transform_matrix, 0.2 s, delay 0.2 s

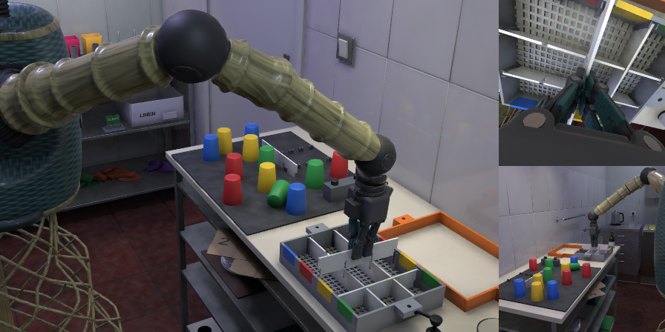R 775 -495 91, -5 -1 -100, 21 -98 0, 3. Base. Camera 227 -1512 841, 25 87 -44, 96 -27 1
matrix: 0.977 0.206 -0.049 0.775 0.206 -0.978 -0.010 -0.495 -0.050 0.000 -0.999 0.091; gripper: 0.003
base: 0.000 0.000 0.000

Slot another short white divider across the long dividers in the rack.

matrix: 0.977 0.207 -0.047 0.776 0.206 -0.978 -0.010 -0.495 -0.048 0.000 -0.999 0.077; gripper: 0.000
